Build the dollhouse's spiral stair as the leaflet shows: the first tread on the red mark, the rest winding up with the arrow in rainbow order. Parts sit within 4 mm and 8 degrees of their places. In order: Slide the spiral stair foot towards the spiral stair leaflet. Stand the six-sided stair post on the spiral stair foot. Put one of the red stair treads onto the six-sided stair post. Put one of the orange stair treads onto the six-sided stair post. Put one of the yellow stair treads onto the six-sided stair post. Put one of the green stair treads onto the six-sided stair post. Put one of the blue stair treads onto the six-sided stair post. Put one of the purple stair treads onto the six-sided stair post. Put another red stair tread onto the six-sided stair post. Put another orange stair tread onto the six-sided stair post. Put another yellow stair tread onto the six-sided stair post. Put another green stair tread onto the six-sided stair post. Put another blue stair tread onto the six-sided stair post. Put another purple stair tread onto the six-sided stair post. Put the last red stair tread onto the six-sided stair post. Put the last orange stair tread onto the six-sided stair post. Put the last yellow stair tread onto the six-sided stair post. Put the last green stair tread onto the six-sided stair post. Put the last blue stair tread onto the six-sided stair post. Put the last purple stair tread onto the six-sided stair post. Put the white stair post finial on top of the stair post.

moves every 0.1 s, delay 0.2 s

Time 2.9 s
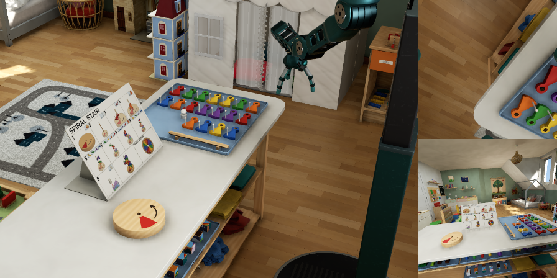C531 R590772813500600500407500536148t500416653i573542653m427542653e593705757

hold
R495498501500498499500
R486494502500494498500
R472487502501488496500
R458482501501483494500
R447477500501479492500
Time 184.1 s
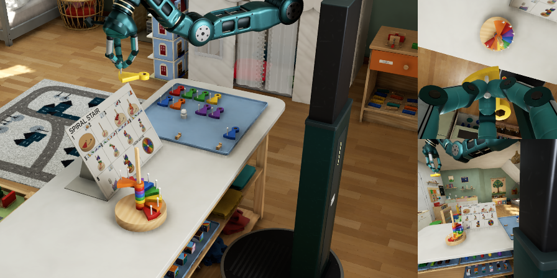C531 R436677652497600499563502578000t500492651i507504651m494503651e490664692

R500520501t501512493i488487490m508493495e499520501
R500520500t501512493i488487490m508493495e500520500
R501520500t501512493i488487490m508493495e500521499
R501521500t501512493i488487491m508493495e499521500
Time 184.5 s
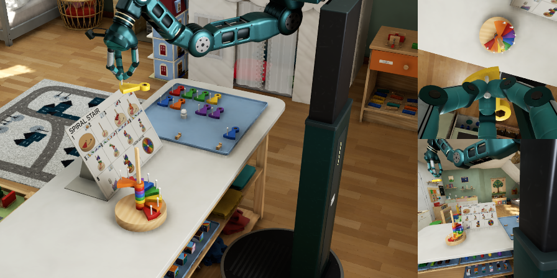C531 R436685652497600499563502578000t500492651i507504651m495503651e490673692

R500522500t501512493i488487491m508493495e499521500
R500522500t501512493i488487491m508493495e500522500
R500522500t501513493i488487490m508493495e500522500
R500521500t501513493i488487490m508493495e500521500
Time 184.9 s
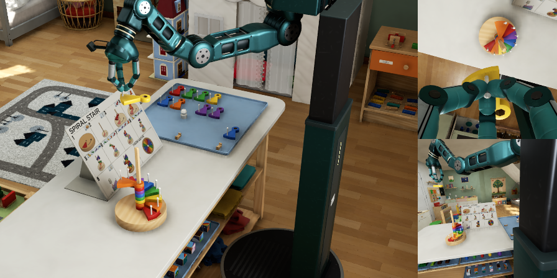C531 R436696652497600499563502578000t500492651i507504651m494503651e490682692

R500521500t501512493i488487490m508493494e500521500
R500520500t501512493i488487490m508493494e500520500
R500519500t501512493i488487490m508493494e500519500
R500519501t501512493i488487490m507493495e500520500
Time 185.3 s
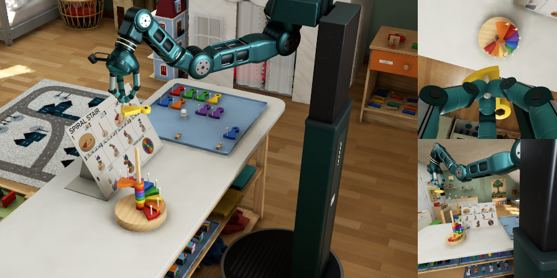C531 R436705652497600499563502578000t500492651i507504651m495503651e490692692

R501521501t501512493i488487490m507493495e500522500
R500520500t501512493i488487490m507493495e500520500
R500519500t501512493i488487490m507493495e500519500
R500520500t501512493i488487490m507493495e500520500
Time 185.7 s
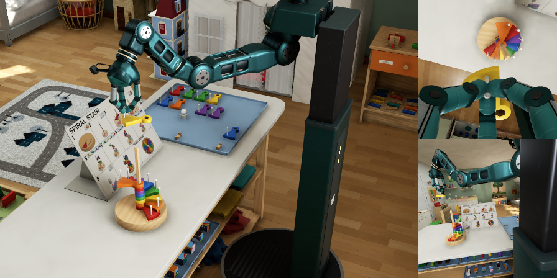C531 R436714652497600499563502578000t500492651i507504651m494503651e490701692

R500521500t501512493i488487490m507493495e500521500
R500522500t501512493i488486490m507493495e499521500
R501522500t501512493i488486490m507493495e499522500
R501521500t501512493i488486490m507493495e500522500
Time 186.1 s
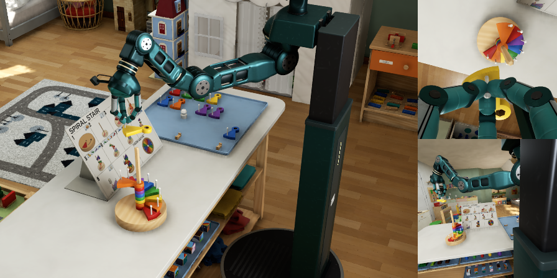C531 R436723652497600499563502578000t500492651i507504651m494503651e490710692

R500521500t501512493i488486490m507493495e500521500
R500520500t501512493i489486490m507493495e500520500
R500518501t501512493i489486490m507493495e499518501
R500515501t501512493i489486490m507494495e499515500
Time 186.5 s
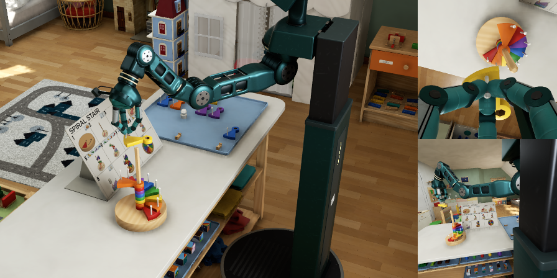C531 R436733652497600499563502578000t500492651i507504651m494503651e490719692

R500511500t501512493i489486490m507494495e499511501
R500507500t501512493i489486490m507494495
Rt501512493i489486490m507493495
Rt501512493i489486490m507493495
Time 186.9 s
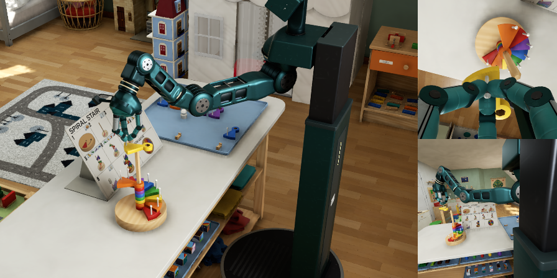C531 R436739652497600499563502578000t500492651i507504651m494503651e490726692

Rt501512493i489486490m507493495
Rt501512493i489486490m507493495
Rt501512493i489486490m507493495
Rt501512493i489486491m506493496
R494501506500500498500t501512493i489486491m506494496
R486501512499500497500t501512493i489486491m506493496
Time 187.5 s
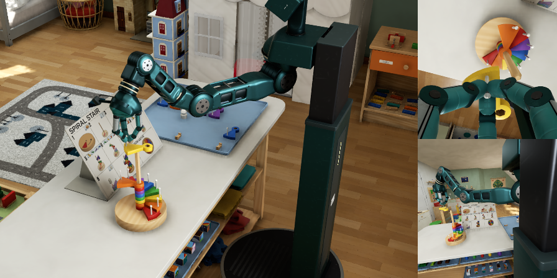C531 R436739652497600499563502578000t500492651i507504651m494503651e490727692

R480501516499500497500t501513492i489486490m507493495
R479501517499499497500t501513492i489486490m507493495
R483502515t501512493i489486490m507493495
R489502510t501512493i489486490m507493495
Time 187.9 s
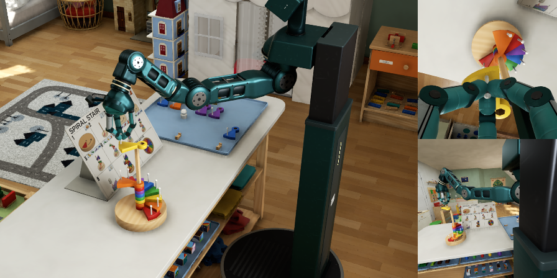C531 R430740657501600499562500578000t500492651i507504651m494503651e488722696

R494504505t501512493i489486490m507493495
R497505501t501512493i489486490m506493495
R499507500t501512493i489486490m506493495
R501508500t501512493i489486490m506493495
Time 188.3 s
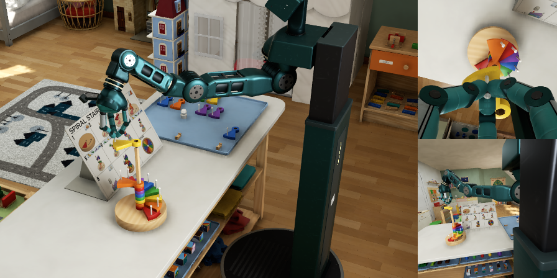C531 R425741661502600498562500579000t500492651i507504651m494503651e486718700

R501509500t501512493i489486490m506493495
R500509500t501512494i489486491m506493496
R500510500t501512494i489486491m506493496
R500511500t501512493i489486490m506493496
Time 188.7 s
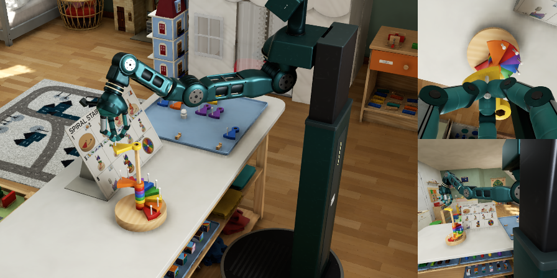C531 R425745661502600498562500579000t500492651i507504651m494503651e486722700

R500508500t501513492i489486490m506493495
Rt501513492i489486490m507493495
Rt501512493i489486490m507493495
Rt501512493i489486491m506493496
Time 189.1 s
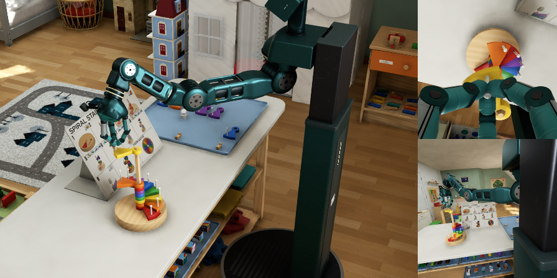C531 R425748661502600498562500579000t500492651i507504651m494503651e486726700

Rt501512493i489486491m506493496
R500503501t501512493i489486491m506493496
R500508500500500499500t501512493i489486490m507493495
R500516500t501512493i489486490m507493495
R500523500t501512493i489486490m507493495
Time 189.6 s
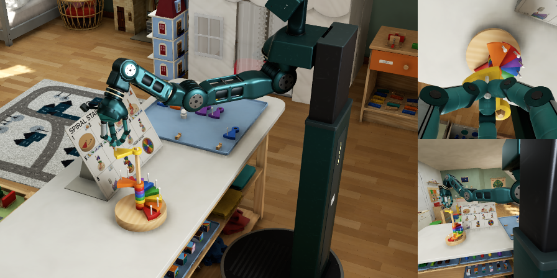C531 R425749661502600498562500579000t500492651i507504651m494503651e486726700

R500527500500500499500t501512493i489486490m506493495
R500528500t501512493i489486490m506493495
R500528500500500499500t501512493i489486491m506493496
R501528500t501512493i489486491m506493496
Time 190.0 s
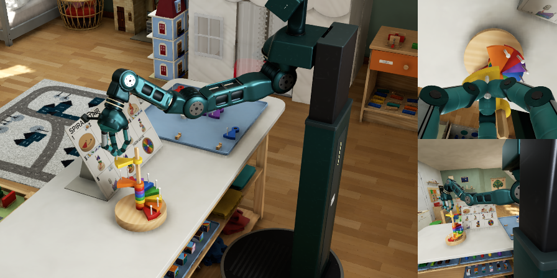C531 R425759661504600498562499579000t500492651i507504651m494503651e486733700

R501526500500500499500t501512493i489486491m506493496
R500524500t501512493i489486490m507493495
R500521500t501512493i489486490m507493495
R500518500t501512493i489486490m507493495
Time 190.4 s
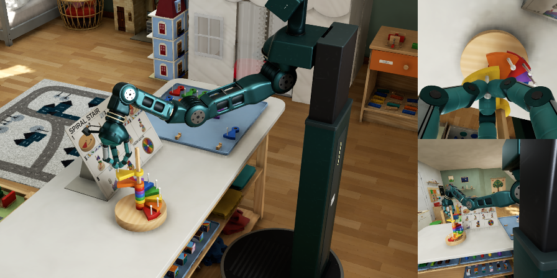C531 R425771661505600498562498579000t500492651i507504651m494503651e487742701

R500513499t501512493i489486490m507493495
R500511499t501512493i489486491m507493496
R499507499t501512493i489486491m507493496
R499504500t501512493i489486491m506493496
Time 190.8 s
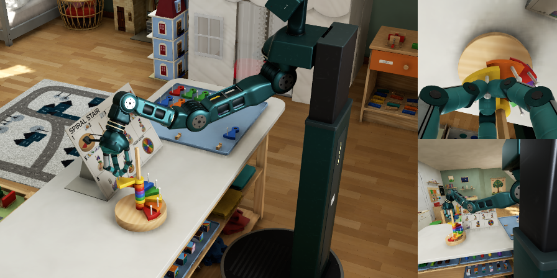C531 R425778661505600498562498579000t500492651i507504651m494503651e488747701

Rt501512493i489486490m506493495
Rt501512493i489486490m506493495
R500500500t501512493i489486490m506494495
Rt501512493i489486491m506494496
Rt501509495i490491493m505495497
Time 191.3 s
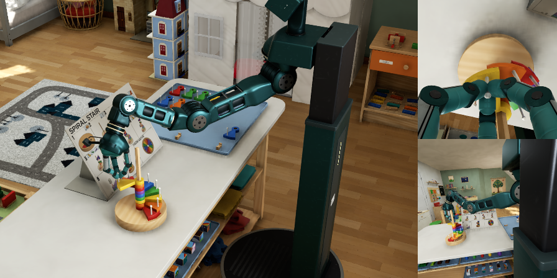C531 R425780661505600498562498579000t500492651i507504651m494503651e488747701

Rt500504498i496496498m502498499
R500499500t500499500i501500500m499500500
Rt500499500
Rt500499500i501501500m498501500
Rt500498499i502501499
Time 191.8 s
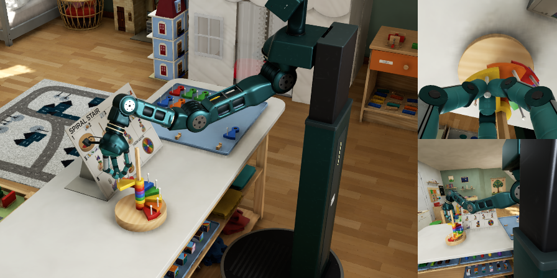C531 R425780660505600498562498579001t500490652i508505652m493504652e488747701

Rt500495500i504503500m494503500
Rt500491500i507504500m492505500
Rt500493501m492504501
Ri504502501
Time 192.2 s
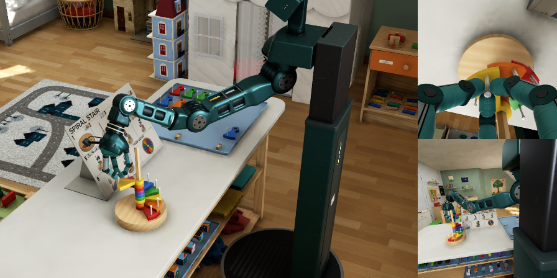C531 R425780660505600498562498579009t500487651i511507651m490506651e488747701

hold
hold
R500499500
R500496500
R499493500
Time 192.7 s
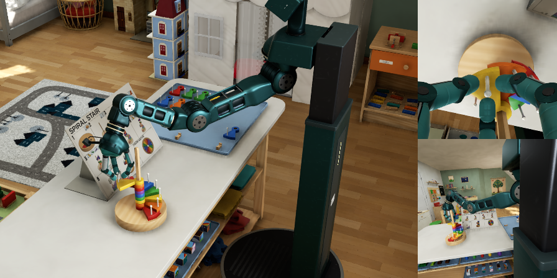C531 R425780660505600498562498579021t500481652i516509652m484509652e488747701

R495485499
R491476499
R487471503500500499500
R485470509501500498500
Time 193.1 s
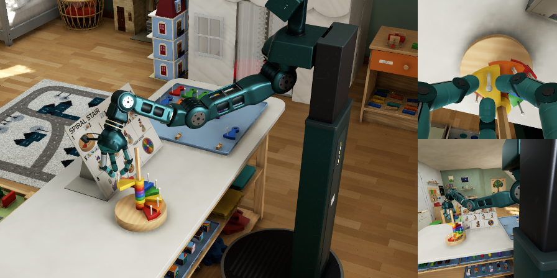C531 R424776660505600498562498579021t500481652i516509652m484509652e487743701

R488469524502500497500
R493470541502500496500
R495475553502500495500
R494480560502499496500
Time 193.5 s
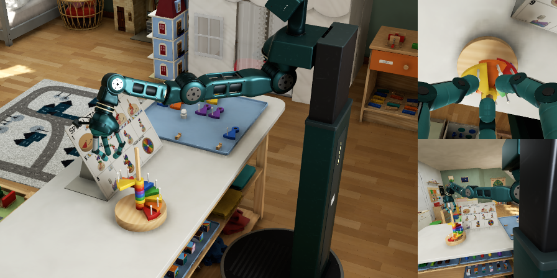C531 R419763665508600500562495579021t500481652i516509652m484509652e484721703

R496486564502499496500
R498491565502499495500
R502495565501498494500
R505496566500498494500
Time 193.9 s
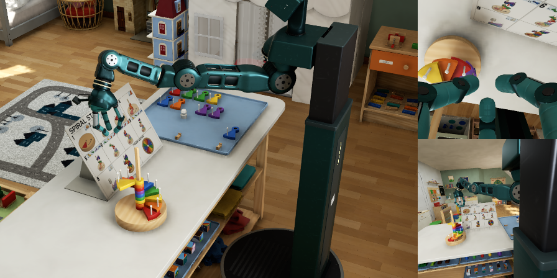C531 R416754694515599504560488579021t500481652i516509652m484509652e480715717

R508499566500498494500
R510499566500497494500
R513500565499497495500
R516499564498498495500
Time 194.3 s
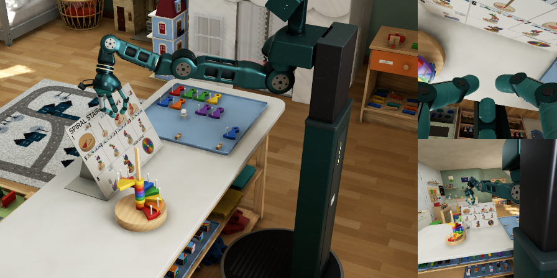C531 R419753723524597504556483581021t500481652i516509652m484509652e478712733

R519501564497498496500
R521500564497498496500
R521503563496498497500
R521502562496499499500
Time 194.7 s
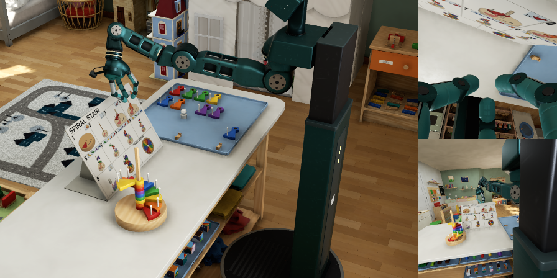C531 R426753751529596502552482583021t500481652i516509652m484509652e479714751

R521505562496501501500
R520507563496503504500
R521510563496505505500
R522513561497506505500
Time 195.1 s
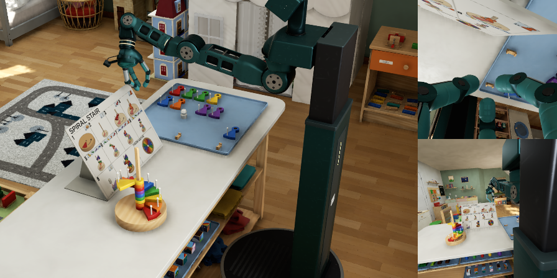C531 R435754779529595495552488584021t500481652i516509652m484509652e485712768

R526516559497506504500
R530519556497506504500
R532522553498506504500
R534526551498506503500
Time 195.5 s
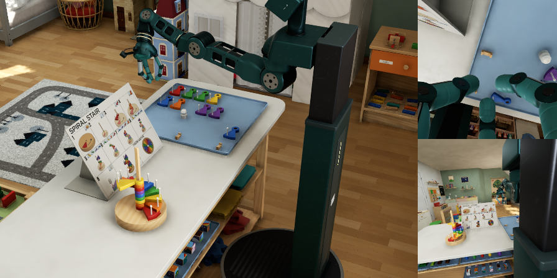C531 R443759802523597489559496580021t500481652i516509652m484509652e494716786

R536527549499506503500
R537526547501507504500
R535528547504508505500
R533529548506510506500
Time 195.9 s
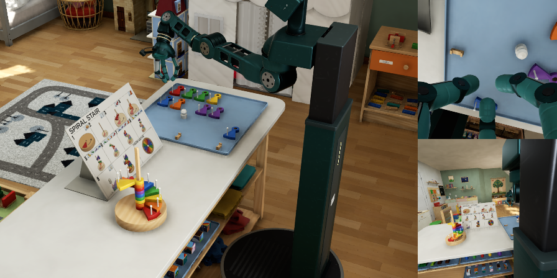C531 R460772828515598484568502574021t500481652i516509652m484509652e505722799

R529530550508512508500
R526531551511513509500
R525531551513515509500
R526531551514516509500
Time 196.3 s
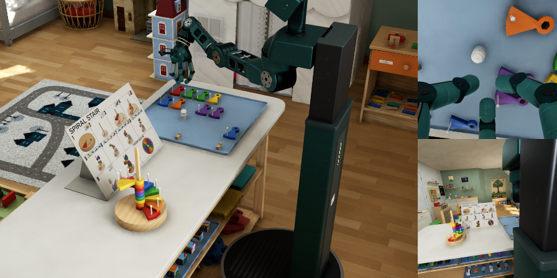C531 R472783846504599490577503564021t500481652i516509652m484509652e518736808

R527530549515516508500
R526529544514515506500
R519527533511511505500
R511526522507507503500
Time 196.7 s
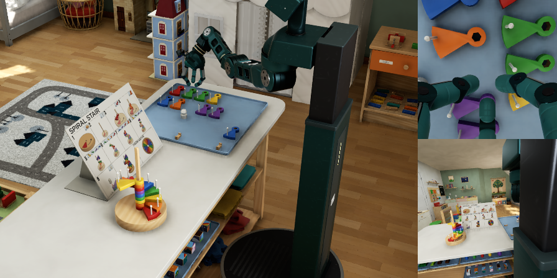C531 R485798872490599513590503543021t500481652i516509652m484509652e531750811

R504521511504503501500
R500513504
R499507501
hold
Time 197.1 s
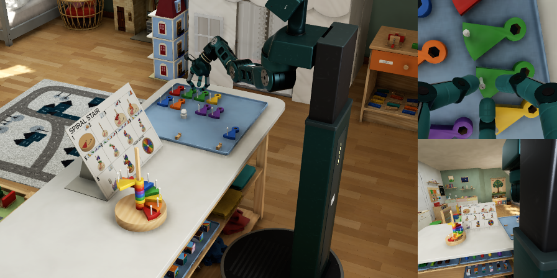C531 R489807880488597522594504535021t500481652i516509652m484509652e536755811

hold
hold
hold
R499499498500501500500
R499499497
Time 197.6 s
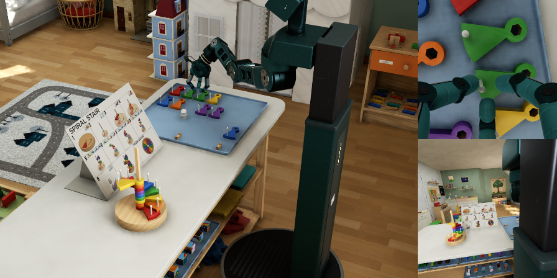C531 R489809880488597523594503535021t500481652i516509652m484509652e535755811

R499500497
hold
hold
hold
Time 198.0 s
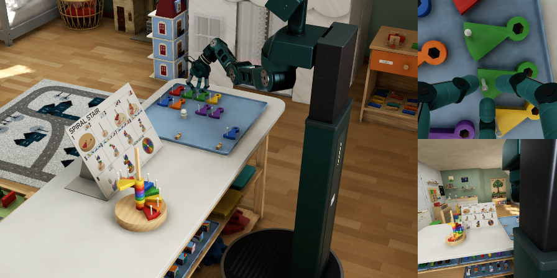C531 R489809879488597523594503534021t500481652i516509652m484509652e535757810

R500509500t500504500i496498500m504498500
R500517500
R500514500t500504500i496497500m504497500
R499506501t500504500i495497500m504497500
Rt500504500m504497500
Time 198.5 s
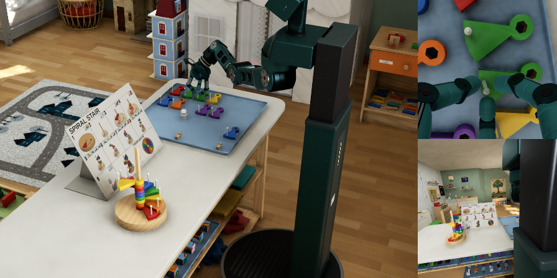C531 R489813879488597523594503534016t500484652i514508653m486508653e535757810

R500498500t500504501i495497500m505497500
R500495499t500504501i495497500m505497500
R501492499t500505500i495497500m505497500
R501485498498500500500t500502499i498499499m502499499
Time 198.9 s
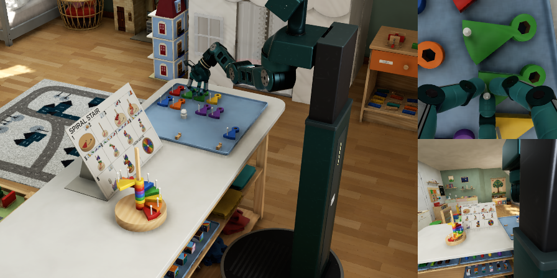C531 R488814880488597523594503534007t500488652i510506653m490506653e535756811

R502478495496500499500t500506496i493496495m508496495
R505472490494500497500t500510493i487492490m514492490
R508471485491500495500t500513492i484491488m517490488
R509470483489500494500t500513493i485491490m516491489
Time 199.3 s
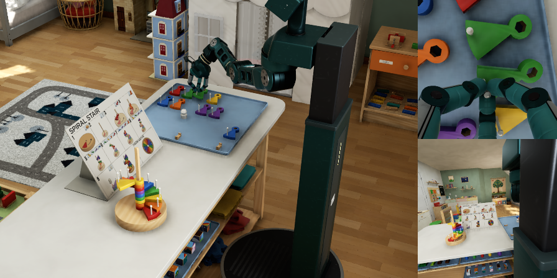C531 R489808879489597520594504534001t500490653i507504653m493504653e535755811

R509472482488500493500i486492491
R507479485490500495500
R505486491494500497500
R503493496497500498500
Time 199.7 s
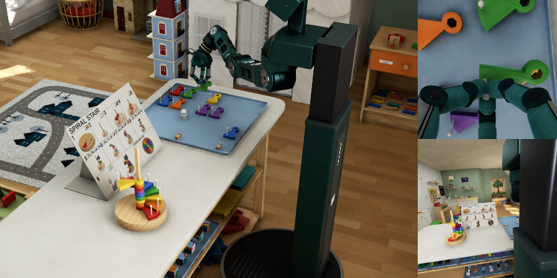C531 R493795871497600506594501533000t500491652i506503651m494504652e534749813

hold
hold
hold
R492494497501495500500
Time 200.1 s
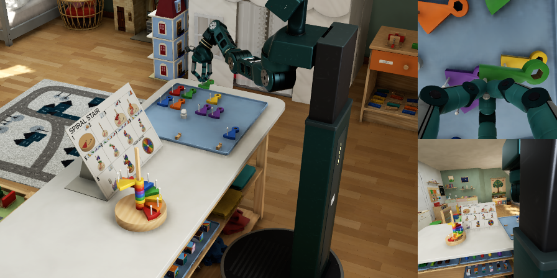C531 R494791869500600500594500533000t500491652i506503652m494504652e534746814

R483487493502488500500
R470480487505478500500
R460476482507468499500
R454478476509460499500
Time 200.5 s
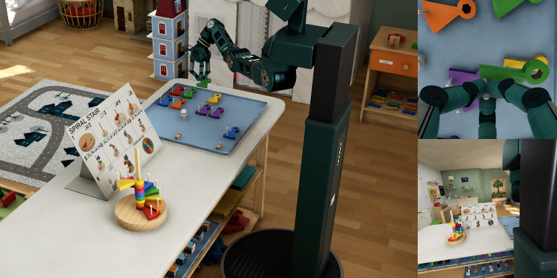C531 R491789867500600501591499541000t500491652i506503652m494504652e531743814

R452482473511456500500
R450486473512455502500
R449486474514455505500
R447483475515455507500
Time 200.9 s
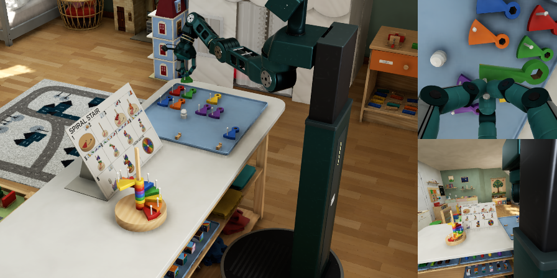C531 R475781859498599512561492578000t500491652i506503652m494504652e518730809

R445480476517456508500
R445474473517457508500
R448474469517457508500m515490489
R452472465516457507500m515490489
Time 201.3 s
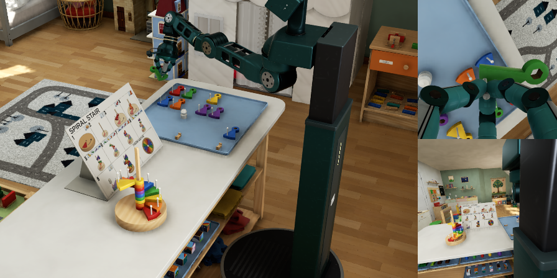C531 R448772848473592527493470595000t500491652i506503652m494504652e506722800

R456474460515457506500m515490489
R460472455514457505500i487491491m515490489
R465473451513458504500i487491491m515490489
R470473448513459503500i487491491m515490489
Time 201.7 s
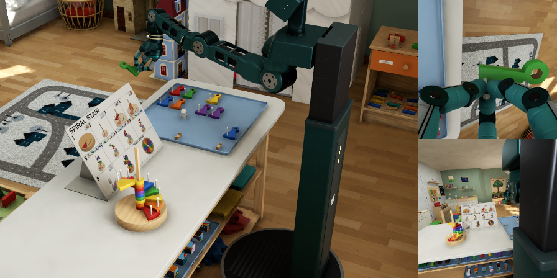C531 R426760832447582522443446563000t500491652i506503652m494503652e497717790

R475475445513459501500i487491491m515490489
R480476442512459500500i487491491m515490489
R484477440511459500500i487491491m515490489
R489479439510460499500i487491491m515489489
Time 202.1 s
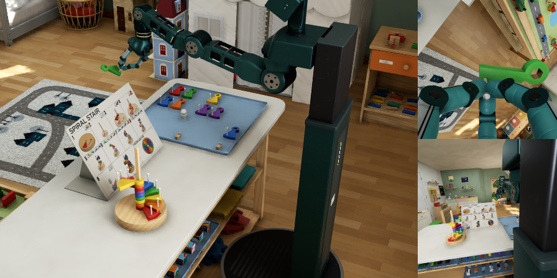C531 R412749809436577500423437507000t500491652i506503652m494503652e490712779

R494481437509461498500i487491491m515489489
R498484436509462497500i487491491m515489489
R502486435509462496500i487491491m514489489
R506489434508462496500i487491491m514489489
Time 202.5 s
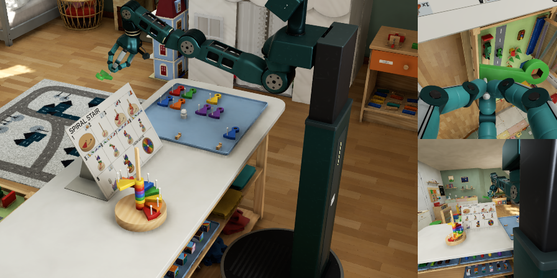C531 R407740781446580475435441452000t500491652i506503652m494503652e485706766

R509491434507462495500i487491491m514489489e496490464
R511494435506463495500i487491491m514489489
R513496435506463495500i487491491m514489489
R513501435507462496500i487491491m514489489
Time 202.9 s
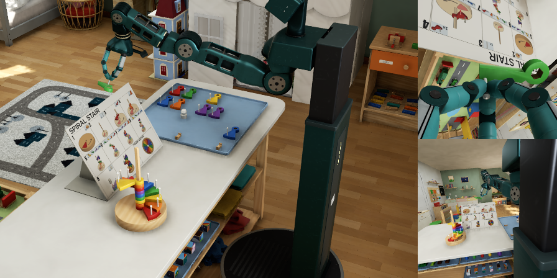C531 R409735756467586462465451420000t500491652i506503652m494503652e482702750

R511501434507461498500i487491491m514489489
R510504433507461500500i487491491m514489489
R510505434507461502500i487491491m514489489
R509506434507461503500i487491491m514489489
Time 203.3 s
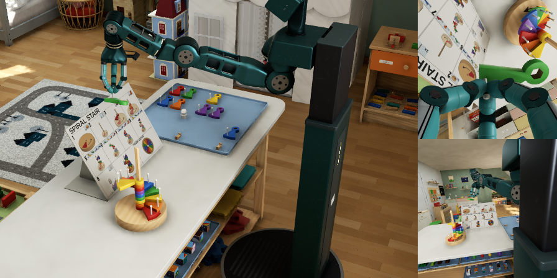C531 R416735723499592462520463409000t500491652i506503652m494503652e481701732

R509505433508461504500i487491491m514489489
R511503433507462507500i487491491m514489489
R512502433506464508500i487491491m514489489
R512502433506465508500i488491491m514489489
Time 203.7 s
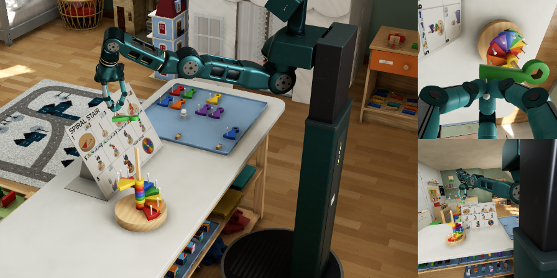C531 R421737694514597478570475433000t500491652i506503652m494503652e484702713

R514501435506466509500i488491491m514489489
R516502440505470509500i488491491m514489489
R516503447504474508500i488491491m514488489
R512504463503482505500i488491491m514488489
